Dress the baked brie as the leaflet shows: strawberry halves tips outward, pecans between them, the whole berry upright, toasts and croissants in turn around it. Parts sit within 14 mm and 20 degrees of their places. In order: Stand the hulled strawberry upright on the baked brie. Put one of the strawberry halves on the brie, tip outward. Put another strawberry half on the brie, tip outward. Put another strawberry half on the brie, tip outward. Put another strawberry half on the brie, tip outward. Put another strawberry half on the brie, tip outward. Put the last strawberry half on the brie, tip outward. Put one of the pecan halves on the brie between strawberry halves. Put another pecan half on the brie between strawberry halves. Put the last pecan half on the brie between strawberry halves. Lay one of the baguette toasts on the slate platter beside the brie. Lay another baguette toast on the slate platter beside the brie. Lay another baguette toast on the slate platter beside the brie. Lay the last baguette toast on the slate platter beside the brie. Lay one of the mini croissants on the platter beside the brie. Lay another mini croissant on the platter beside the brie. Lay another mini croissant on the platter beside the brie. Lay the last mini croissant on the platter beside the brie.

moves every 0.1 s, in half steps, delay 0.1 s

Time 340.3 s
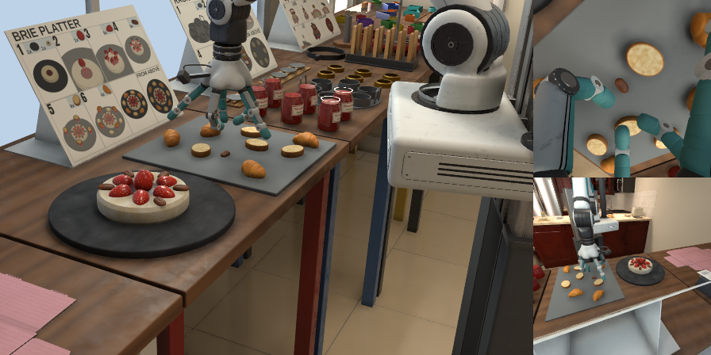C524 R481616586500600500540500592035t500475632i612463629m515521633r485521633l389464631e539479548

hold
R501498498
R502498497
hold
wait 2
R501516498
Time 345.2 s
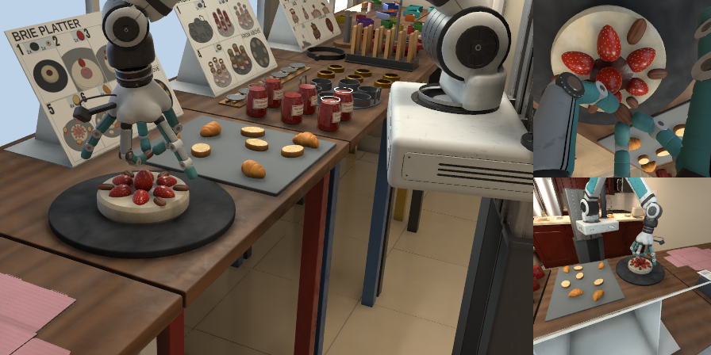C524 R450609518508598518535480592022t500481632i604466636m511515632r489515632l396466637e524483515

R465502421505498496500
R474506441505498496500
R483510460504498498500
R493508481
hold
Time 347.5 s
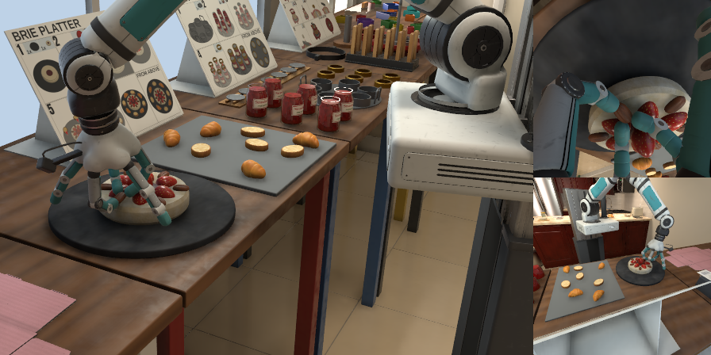C524 R442622502511597523532475591022t500480632i604466636m511515632r489515632l396466637e513497504

Rt500497500i503499498m502503500r497503500l497499498
Ri506498496l494498495
Ri506498495l493498494
Ri505499496l494498495
hold
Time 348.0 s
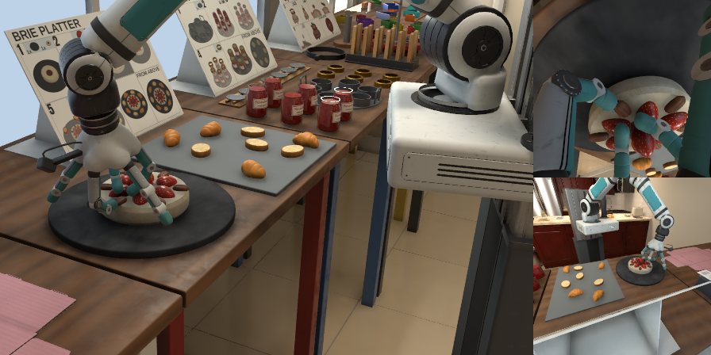C524 R442622502511597523532475591029t500477632i609464632m513518632r487518632l392465633e513497504

Rr500501500
Ri501500499
hold
R502494501
R502478501l500500499
R502460501499500502500i502499498
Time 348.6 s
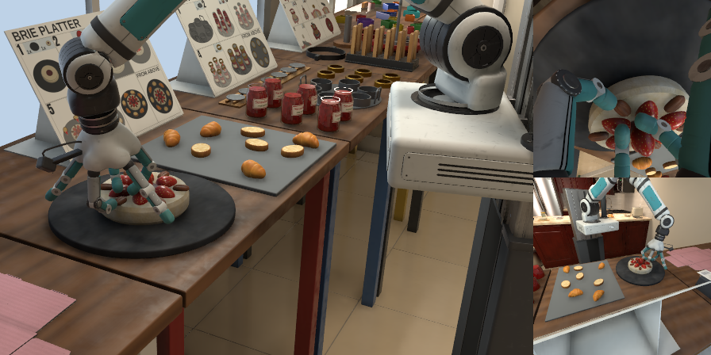C524 R442621502511597523532475591030t500477632i611464631m513518632r486519632l388463630e513496504

R503446502488500507500l499500499
R504440505475500513500l496499496
R506446506469500516500l496499496
R504460505470500514500
R502478504481500507500l497499497
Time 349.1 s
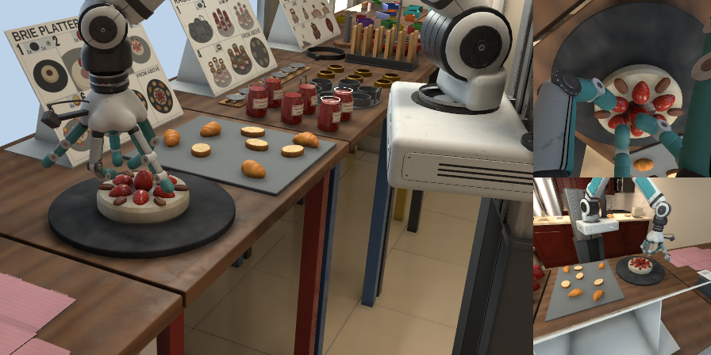C524 R442608502502600506534494594030t500477632i613463629m513518632r486519632l389464631e522486509

R501492503493500503500l498499498
hold
Rl497499497
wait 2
R503498502
hold
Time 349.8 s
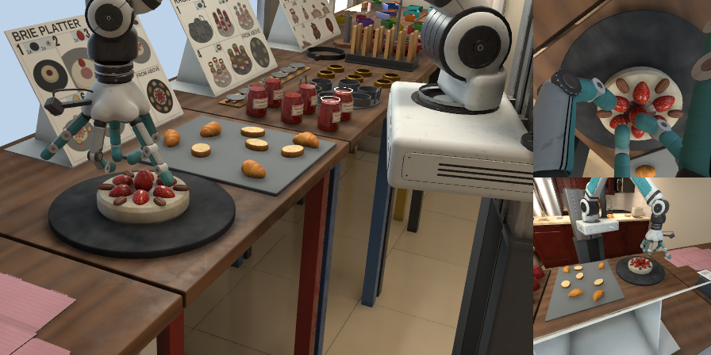C524 R442606502500600500534500594030t500477632i613463629m513518632r486519632l388464630e524483512

R503498502
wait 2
Rt500497503i498500501m502503503r498502503l499500499
Rt500483512i492502507m510514512r490513512l506502505
Rt500461517i483506512m524533517r476533517l516505511
Rt500446512i479507513m531543512r469542512l522507513
Rt500451503i481506510m528538503r472538503l518506509
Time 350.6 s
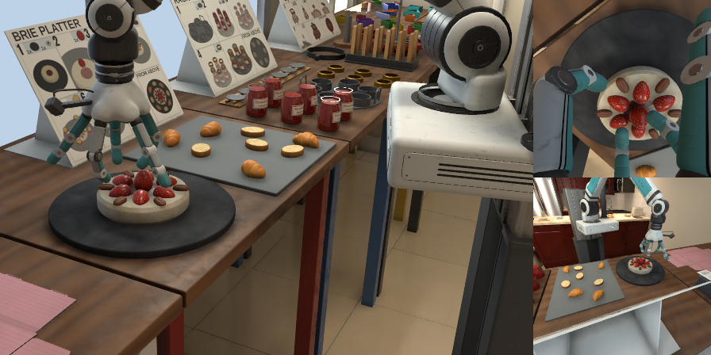C524 R442606502500600500534500594082t500450648i600467640m528539648r471539648l400468640e524483512

Rt500470497m519526497r481526497
Rt500487497
hold
hold
R505480510t500508500i497501500m498497500r502498500l504501501
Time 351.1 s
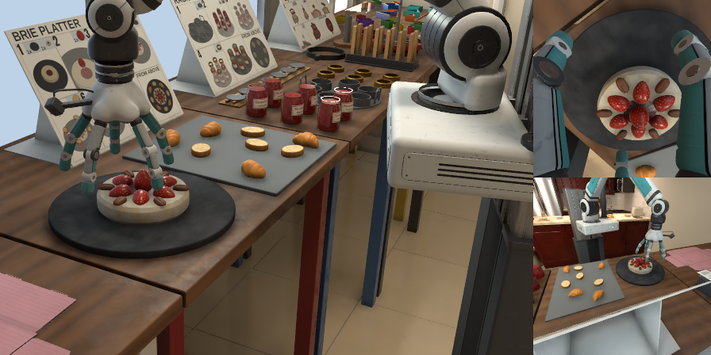C524 R442606502500600500534500594158t500410647i585472647m553572647r447572647l414472646e524483512

R510462525t500512500i494502500m496494500r504494500l507502500
R520462558t500512500i491503500m494492500r506492500l510503500
R528476589t500508500i490503500m494492500r506492500l510503500
R532492606500498500500t500506500i490504500m494492500r506492500l510503500
R532502609t500504500i490504500m494492500r506492500l510503500
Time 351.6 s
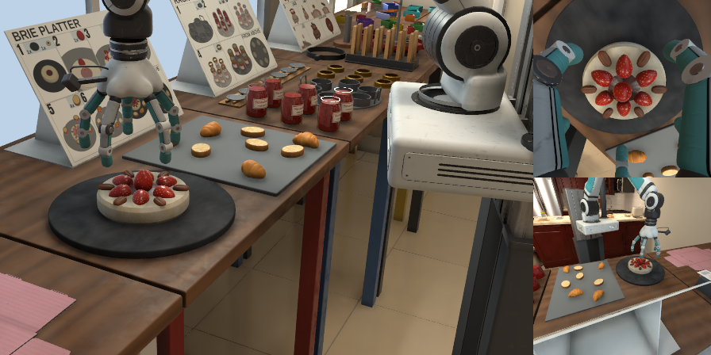C524 R446600516499600500534500594138t500425647i574476647m546563647r454563647l426476647e530479516

R534508607t500504500i490503500m494492500r506492500l511504500
R533510607t500505500i490503500m494492500r506492500l511504500
R533512607t500506500i490503500m494492500r506492500l511504500
R535512608500498500500t500507500i490503500m494491500r506491500l511503500
R534512610t500508500i490504500m494491500r506491500l511503500
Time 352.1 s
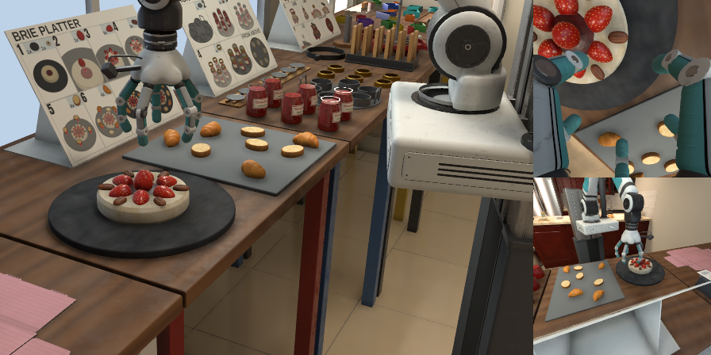C524 R455603545500600500533500594113t500433647i559481647m537551647r463551647l442481647e533477527

R532512609t500508500i489504500m493491500r507491500l511504500
R533512607t500508500i489504500m493491500r507491500l511504500
R533512607t500508500i489503500m493491500r507491500l511504500
R531514603t500509500i489503500m493490500r507491500l512504500
R529516595501498498500t500510500i489504500m493490500r507490500l511503500
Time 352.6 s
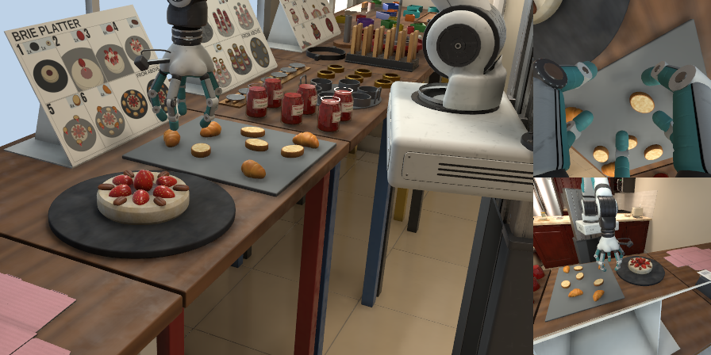C524 R463606574499600499532501595083t500445647i544486647m527538647r472538647l458487647e535478540

R525520573t500511499i494502499m496495499r504495499l505501499
R516520549t500511499i494502499m497495499r504495499l504501499
R509512523t500511500l502501500
R504502505502500501500t500501499i496501499m498497499r502497499l503501499
Rt500501499i495502499m496495499r503495499l505502499
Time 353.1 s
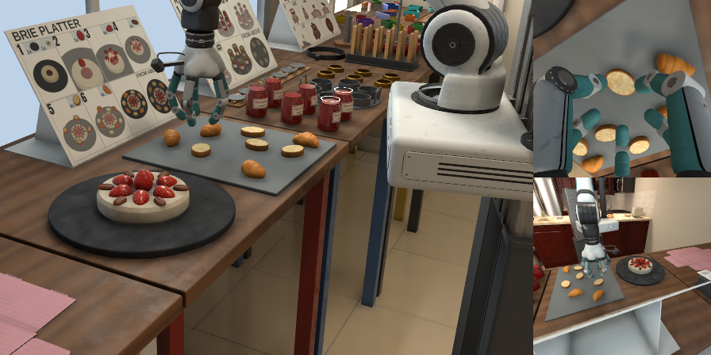C524 R467611588500600499531501595058t500461647i534489646m521529646r479529646l467489646e534482548

Rt500502500i500500501m499500500r500499500l500500501
Rt500503501i501500501r500500501l499500501
Rt500503501
R501500498t500501500i498500499m500499500r501499500l501500499
Rt500502499i496501498m498497499r502497498l503501498
Rt500502500i501500500m501500500r500501500l499500500
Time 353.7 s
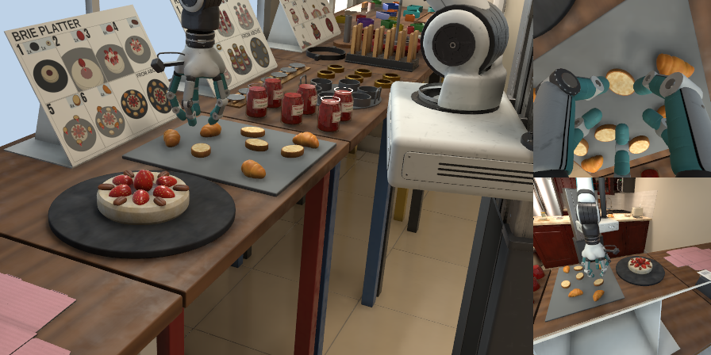C524 R467611588500600500531500595054t500463647i532490647m520528646r480528647l468490646e534482548

R501498498m501501501
Ri503499501r499502501
hold
R503510499t500497500i503499500m502503500r498502500l497499500
R503530499
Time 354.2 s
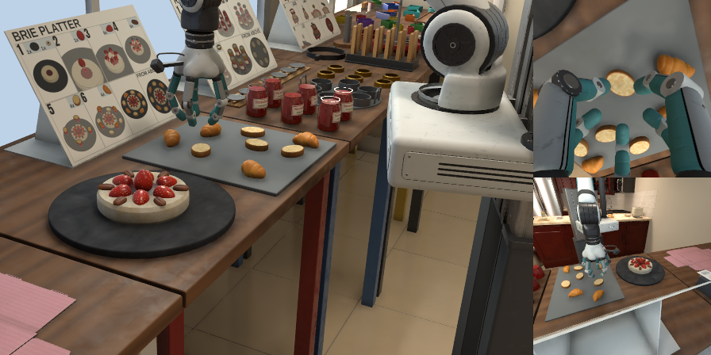C524 R467611588500600500531500595053t500465647i533489646m521528647r480528646l467490646e534482548

R503550499500498500500t500498500m501502500
R502560501
R503558499
R503548499
R503534499
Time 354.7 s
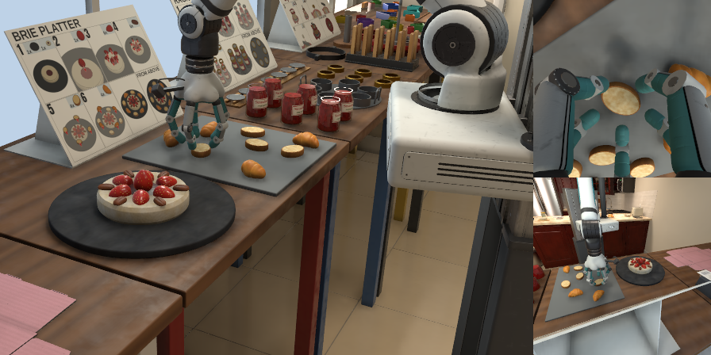C524 R467625588500600500530500595059t500463647i536489646m522530647r478530646l465489646e528488551

R502520501
R502510501
hold
R501500498
hold
Rt500503500i497501500m498497500r502498500l503501500
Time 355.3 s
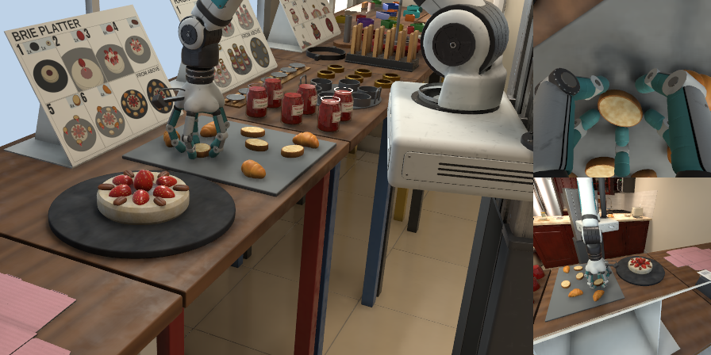C524 R467630588500600500530500595058t500463647i535489646m521530647r478530646l465489646e526491553

Rt500505500i496501500m498496500r503496500l504501500
Rt500505500i496501500
Rt500505500i496501500m497496500r503496500l504501500
R503500499t500505500i496501500m497496500r503496500l504501500
Rt500501500i496501500m499498500r500500501l504501500
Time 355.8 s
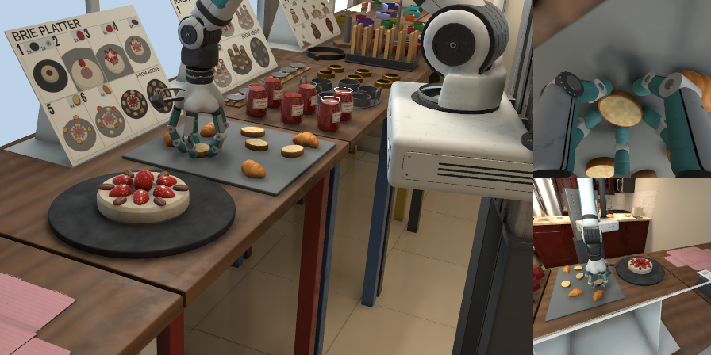C524 R467629588500600500530500595049t500468647i531490646m519527647r481526647l469490646e526491552

Ri496502500m501500500l499500500
Rt500499499i496502500m500500499r499501499
Ri496502500l499500500
Ri495501500
Ri495501500
